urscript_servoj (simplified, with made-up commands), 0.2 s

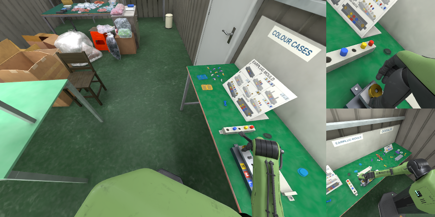R joints 1 26 115 -89 47, 460 -336 78, 0 0 -100, 75 -66 0, 41, tips 16 16 125, 24 72 125, 6 72 125, -10 40 66. Torso joints 746. Base. Camera 117 28 691, 54 23 -81, 39 -92 0
servoj([0.0109, 0.4602, 2.0134, -1.5498, 0.8236])
rq_move(147)
set_thumb([0.016, 0.016, 0.125])
set_index([0.024, 0.072, 0.125])
set_middle([0.006, 0.072, 0.125])
set_ring([-0.010, 0.040, 0.066])
set_torso([0.746])
set_base([0.000, 0.000, 0.0000])

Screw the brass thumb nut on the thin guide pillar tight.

servoj([-0.0153, 0.4571, 2.0465, -1.5145, 0.7293])
rq_move(159)
set_thumb([0.018, 0.020, 0.124])
